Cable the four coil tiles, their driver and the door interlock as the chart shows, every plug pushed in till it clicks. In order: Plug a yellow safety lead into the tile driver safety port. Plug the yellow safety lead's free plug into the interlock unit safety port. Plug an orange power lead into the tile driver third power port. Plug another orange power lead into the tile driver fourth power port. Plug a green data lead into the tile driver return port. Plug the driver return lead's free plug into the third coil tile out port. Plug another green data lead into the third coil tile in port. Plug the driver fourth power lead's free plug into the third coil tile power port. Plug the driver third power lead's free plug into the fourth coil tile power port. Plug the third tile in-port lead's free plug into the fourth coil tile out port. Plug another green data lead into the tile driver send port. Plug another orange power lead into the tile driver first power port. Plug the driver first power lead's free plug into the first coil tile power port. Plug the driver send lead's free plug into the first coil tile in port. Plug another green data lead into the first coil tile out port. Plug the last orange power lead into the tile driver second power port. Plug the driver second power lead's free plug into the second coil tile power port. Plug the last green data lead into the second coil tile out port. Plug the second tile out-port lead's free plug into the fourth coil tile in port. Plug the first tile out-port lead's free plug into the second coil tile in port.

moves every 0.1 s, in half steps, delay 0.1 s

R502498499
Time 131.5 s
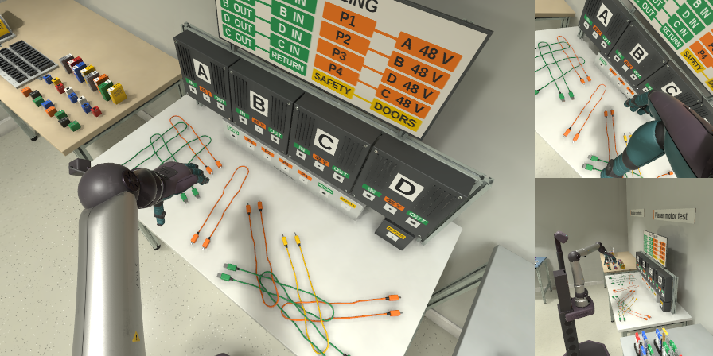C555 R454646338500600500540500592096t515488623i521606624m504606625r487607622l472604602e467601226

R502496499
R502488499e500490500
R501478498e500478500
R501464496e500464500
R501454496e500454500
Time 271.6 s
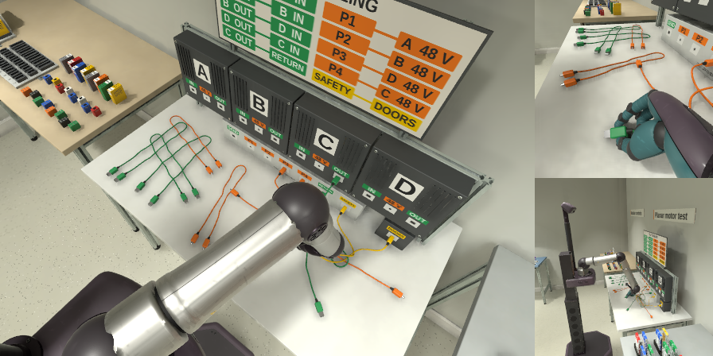C555 R504735347447582477460500592001t510535624i523557626m507545563r490543555l478542551e514615314

hold
hold
hold
hold
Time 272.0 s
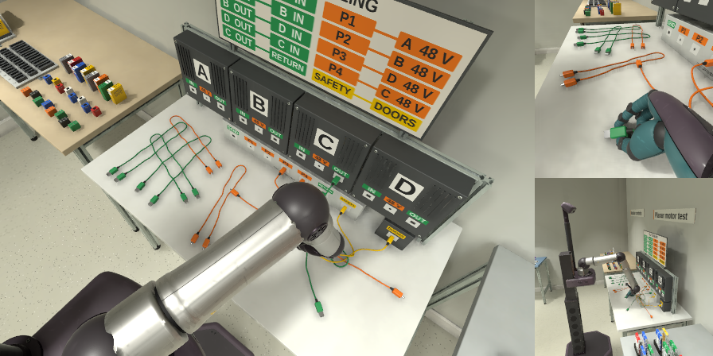C555 R504735347447582477460500592001t509535624i523557626m507545563r490543555l478542551e514615314

hold
hold
hold
hold
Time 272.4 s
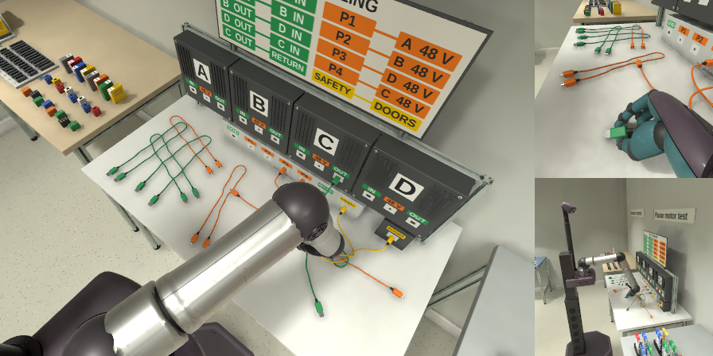C555 R504735347447582477460500592001t509535624i523557626m507545563r490543555l478542551e514615314

hold
Rt507519494r500500501
Rt507510497i496488495m500499504r500498502l501499502
Rt506497500i494502499m500498507r500498506l500499503
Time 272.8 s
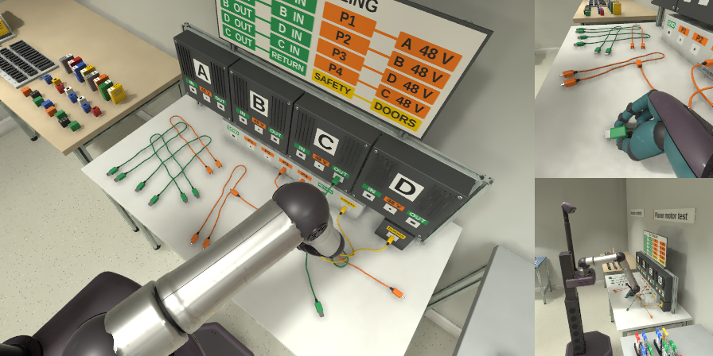C555 R504735347447582477460500592002t509534624i522557626m507545564r490542556l479541552e514615314

Rt506491500i495510499m499500508r500498509l500498505
Rt505492500i497511499m499500506
Rt502493500i497510500m500500505
Rt500497500i498504500m500500502r500500502l500500502
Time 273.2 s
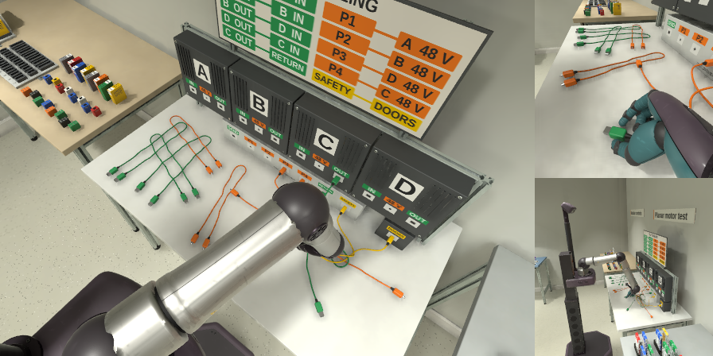C555 R504735347447582477460500592016t516525624i516569625m506544573r490540565l478539557e514615314

Rt499500500i498500500m500500502
Rl500500502
Ri500499500
R502492501500494500500
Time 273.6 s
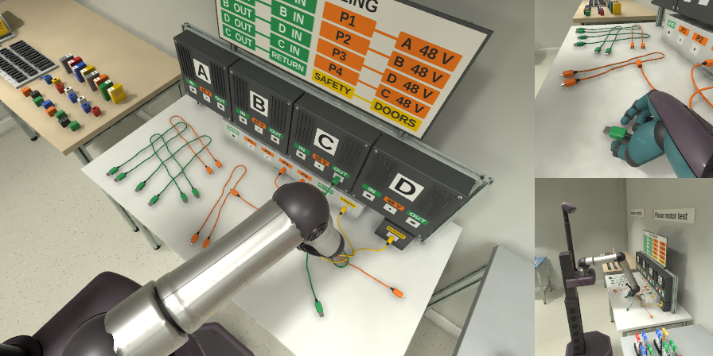C555 R504735347447582477460500592016t515525624i515569625m506544574r490540566l478539559e514615314

R509476511500480500500l501500501
R517458521500466500500
R524446527500456500500
R522448525500458500500
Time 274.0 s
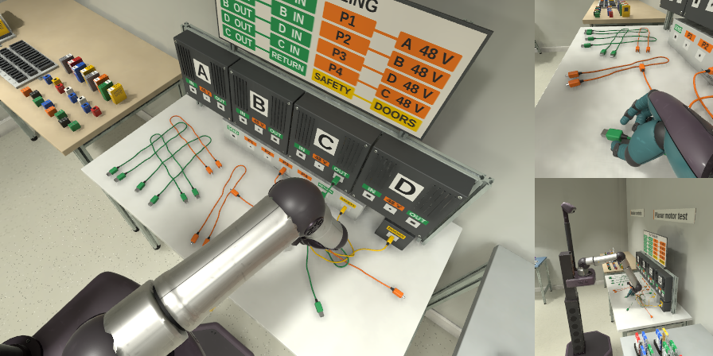C555 R506730349451582470448500585016t515525624i515569625m506544574r490540566l479539559e511614318

R514464516500470500500
hold
hold
hold
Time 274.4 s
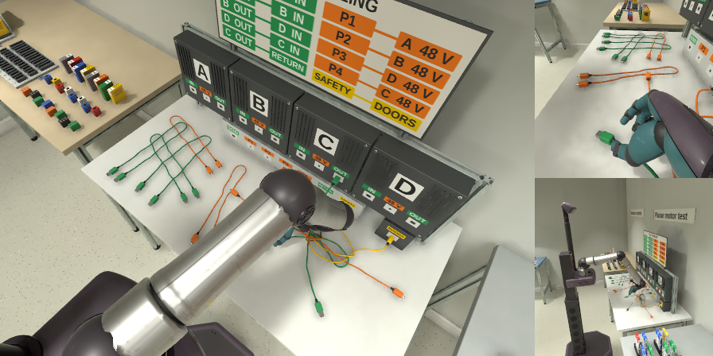C555 R508726351455582464437500578016t515525624i515569625m506544574r490540566l479539559e509614320

hold
hold
hold
R500498500
hold
R498498499
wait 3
R497508495500508500500
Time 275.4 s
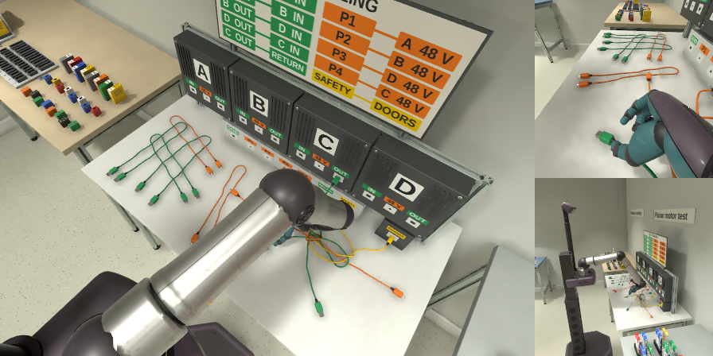C555 R508725352455582464437500578016t515525624i515569625m506544574r490540566l479539559e509614321

R492518490500518500500e515502483
R488532482500528500500
R482540476500532500500
R478544475502526501500
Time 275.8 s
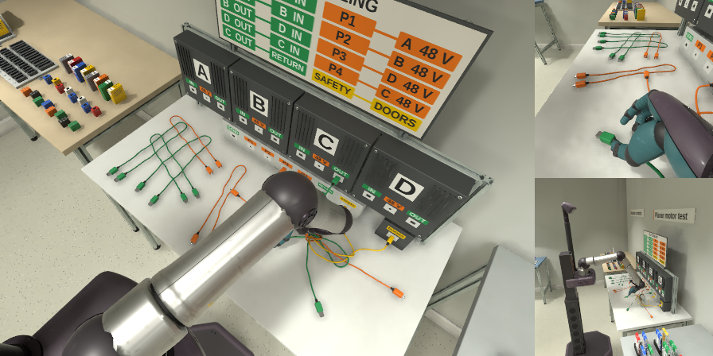C555 R507729350452582468445500583016t515525624i515569625m506544574r490540566l479539559e512614318

R475544479502518501500
R481532485
hold
hold
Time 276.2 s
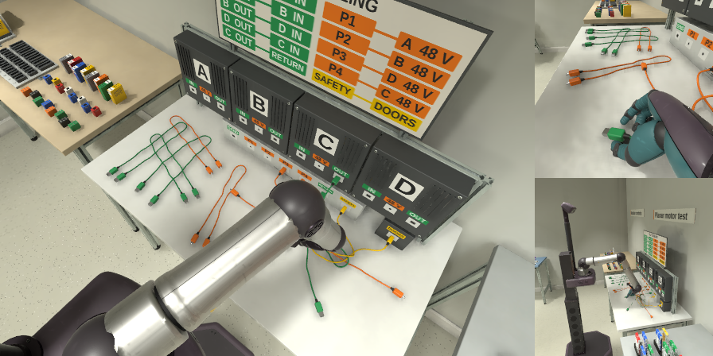C555 R503735348449582473453499588016t515525624i515569625m506544574r490540566l479539559e513617316

hold
hold
Rt500504500i500496500
hold
Rt500504500i500496500
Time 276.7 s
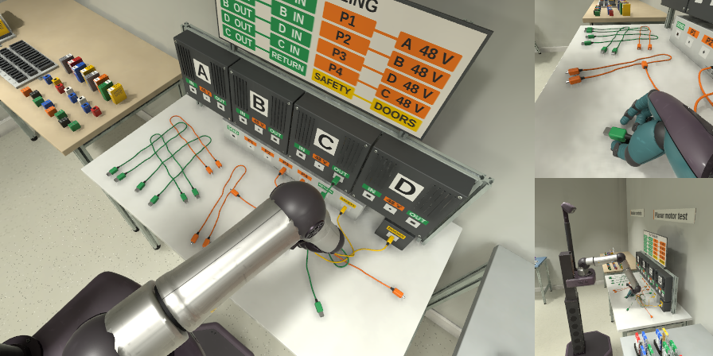C555 R503735347449582473453500588014t515527624i515568625m506544574r490540566l479539559e513617316

Rt500504500i500496500
Rt500504500i500496500
R498500499i500496500
Rt499504500i500495500
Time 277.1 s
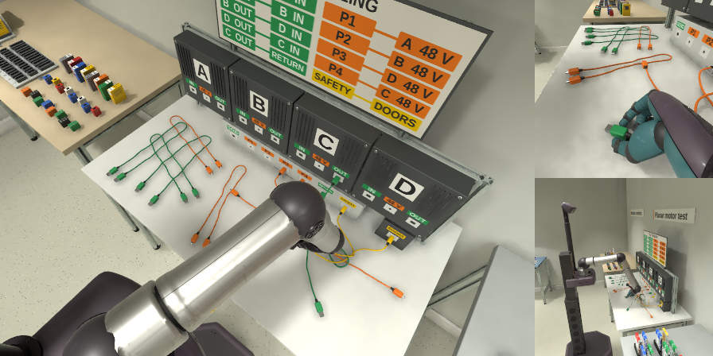C555 R503736347449582473453499588007t516531624i516563625m506544574r490540566l479539559e513617316

Rt499499500i500495500
Rt500507498i501493498m500500499r500500499
Rt501516495i503485495m500500497r500500497l500500497
hold
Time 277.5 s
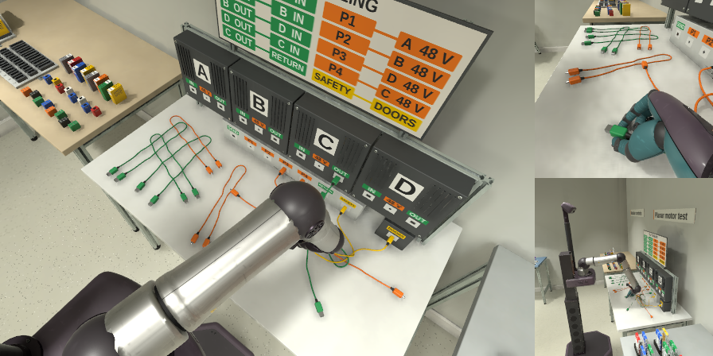C555 R503736348449582473453499588006t516531624i516560625m506544574r490540566l479539559e513617316

Rt500511497i501492497m500500497r500500497
Rm500500497r500500497l501500498
Rm500500497l501501498
Rm500500497r500500497l501501498
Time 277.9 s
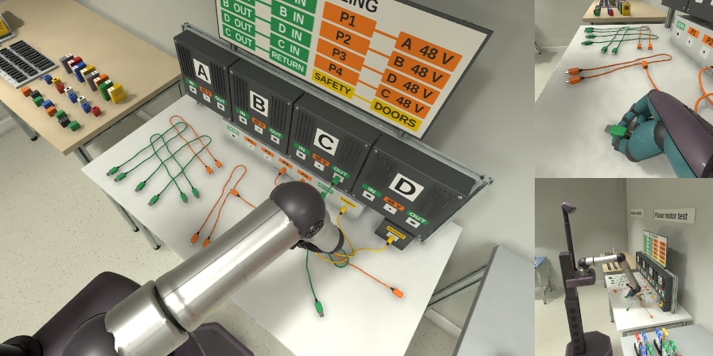C555 R503736348449582473453500588005t516532624i516560625m506544570r490540562l479540556e513617316

Rm500500497r500500497l500500498
hold
Rm500500497r500501497l500500498
hold
R499490498t500512497i501489497m500500497l500501498
R501470498500502500500m500500497r499501499
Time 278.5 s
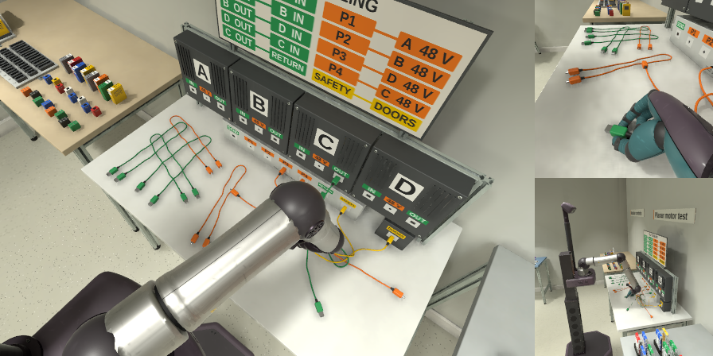C555 R503735347449582473453499588005t515533624i516560625m506544565r491541557l479540552e513617316

R500448500500506500500i502488496m500501498
R503434505500512500500t501512496r499501499l500501499e496440484
R504432509500522500500t501513496r500501499
R508438517499532502500
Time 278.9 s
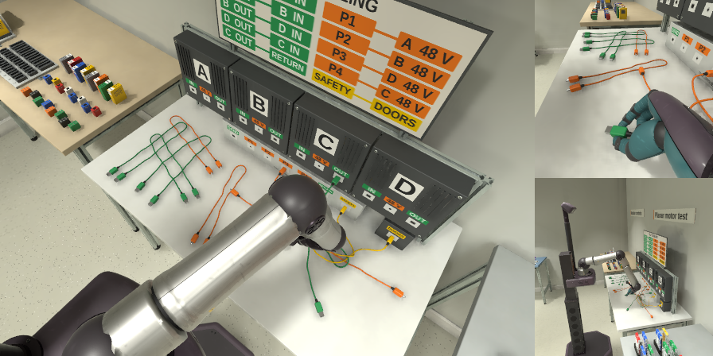C555 R503727348447582476458500591005t515533624i516560625m506545563r490542556l478542551e513608314

R509450519501542502500
R510462524501548504500
R510470524501550502500
R510476524501550502500
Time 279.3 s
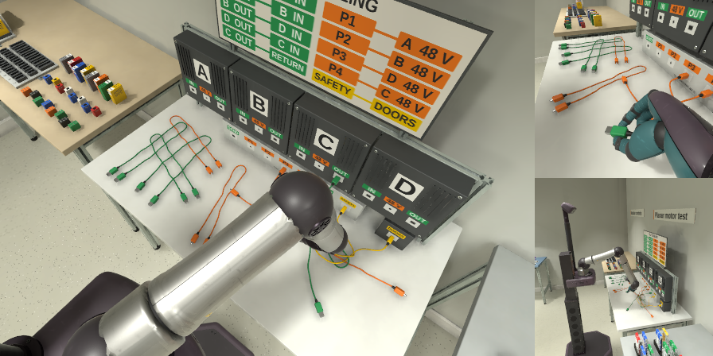C555 R505720352442581490481499598005t515533624i516560625m506545563r490542556l478542551e513601310

R510478525501550502500e509470465
R510480525501552502500
R508480525501552502500
R508478523501552502500
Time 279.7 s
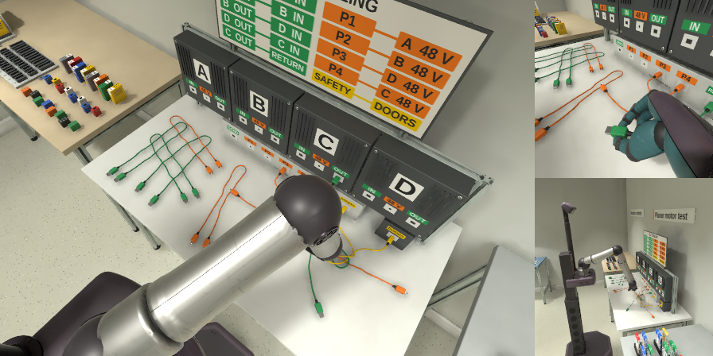C555 R506717358440580507509498600005t514533624i516560625m506545563r490542556l478542551e515596304

R508478525501550502500
R508480523501550502500
R506478524504550501500
R506480522504550501500
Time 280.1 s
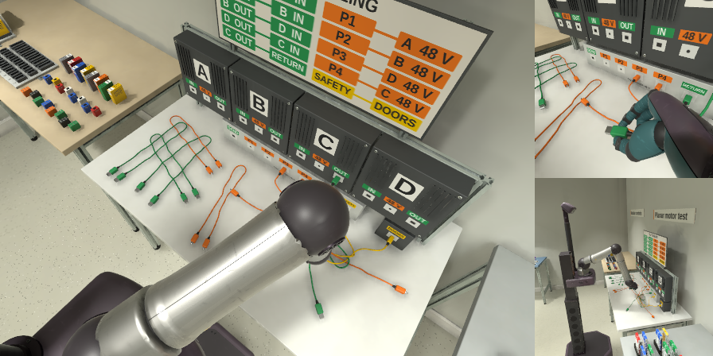C555 R508714362444579524536498593005t514533624i516560625m506545563r490542556l478542551e515592299

R504478522502550501500
R504480524501550502500
R504480524501550502500
R503480526502552501500
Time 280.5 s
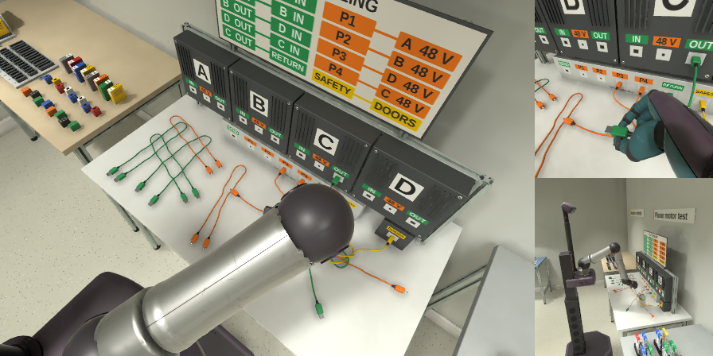C555 R509710367451578539560497580005t514533624i516560625m506545563r490542556l478542551e515589298

R506480524502552501500
R504480524502552499500t502514496i502487496r500501500
R506480524502552499500t503516495i503484495
R505480526502552499500t503519494i503482493
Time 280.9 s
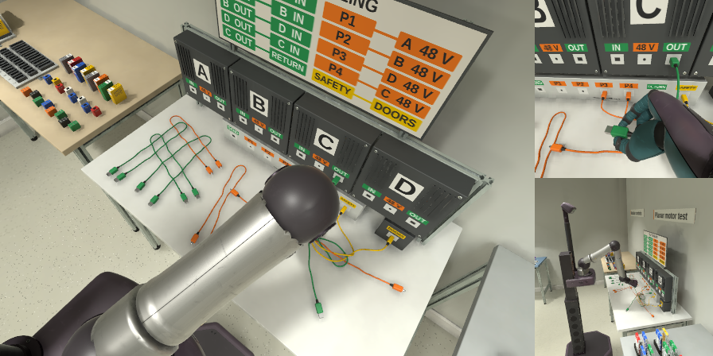C555 R510707372464577552580496560004t514534624i516560626m506545563r490543556l478542551e509585304

R503480526502552501500t503521493i503479492
R505480526504552499500t504523491i503477490
R503478526504550499500t505525490i505475489
R503478528502550499500
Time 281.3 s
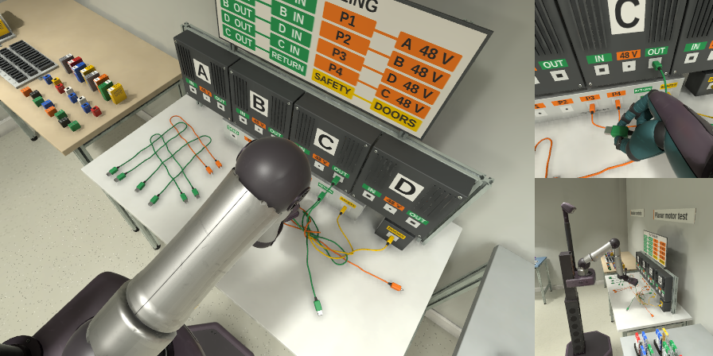C555 R512704377480576561593496536000t511536623i523558626m506545563r490543556l478542551e500583313

R503478528502550499500t508523491i497476488
R504478530502552499500t510523491i503476489
R504478530503552497500
R502478530502552499500
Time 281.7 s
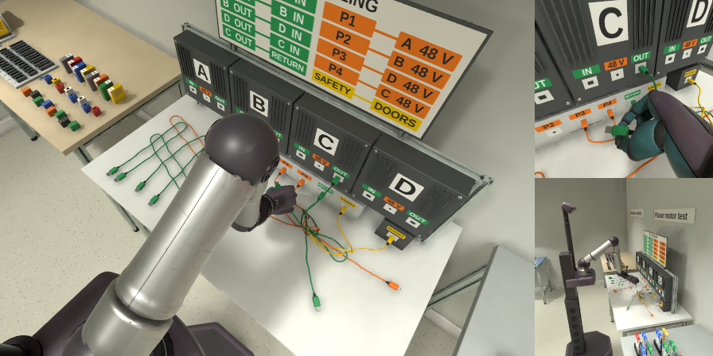C555 R513701381498576565599495510002t514535624i516558625m506545563r490543556l478542551e489581321

R502478530502552499500
R504478532502552499500
R504478532503552497500
R503478534503552497500
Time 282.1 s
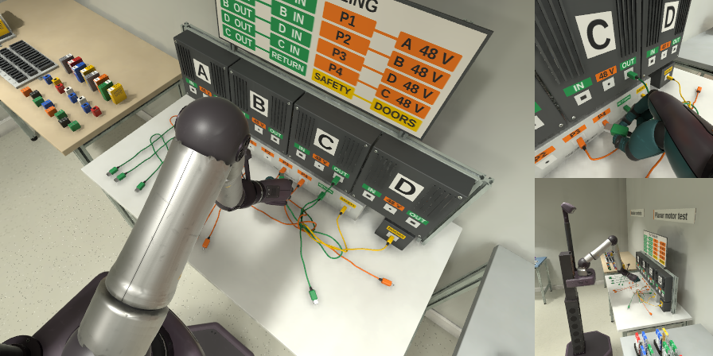C555 R514698386517575564598494482002t516535624i516558625m506545563r490543556l478542551e480580327

R506480537503552497500
R512484541501548498500
R519488545500542500500
R526494549500532500500t502524490
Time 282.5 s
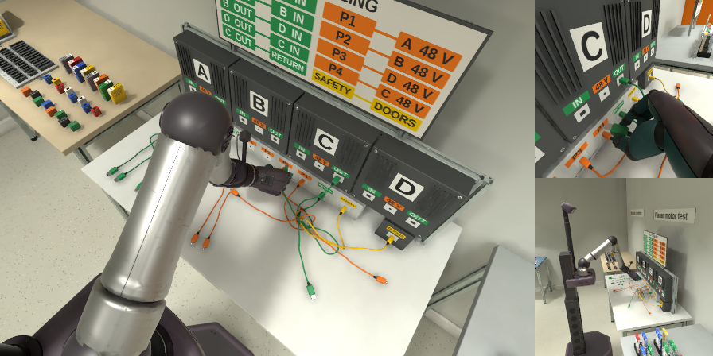C555 R517695393534574558590493457002t516535624i516558625m506545563r490543556l478542551e475584331

R532500550502524501500t501517494i503483493
R533502546t501510497i502489497m500500499
R527504537
R519502522
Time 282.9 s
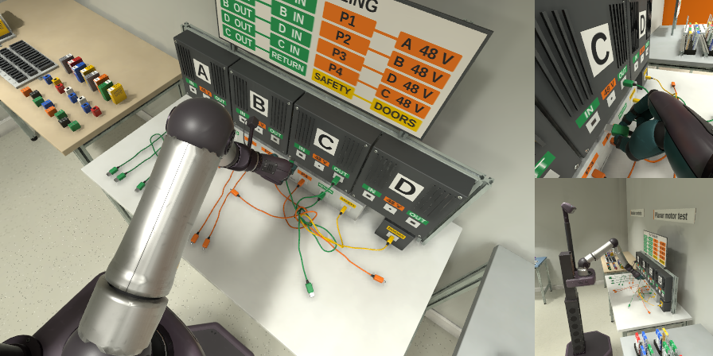C555 R522696400540574555585493448002t514535624i516559626m506545562r490543556l478542551e476590334

Ri502489496
hold
hold
hold
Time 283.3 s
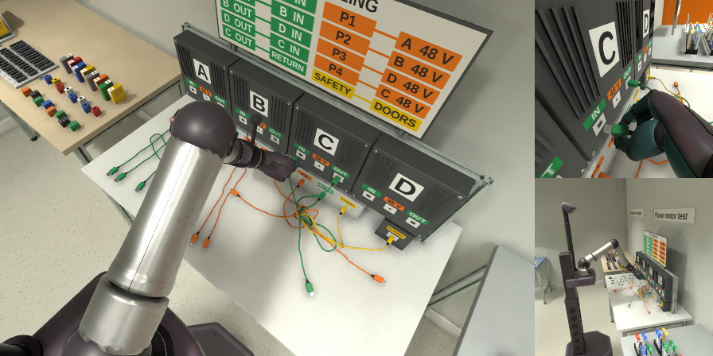C555 R523696402540573555585493448002t514535624i517559626m506545562r490543556l478542551e476591335

hold
hold
hold
hold
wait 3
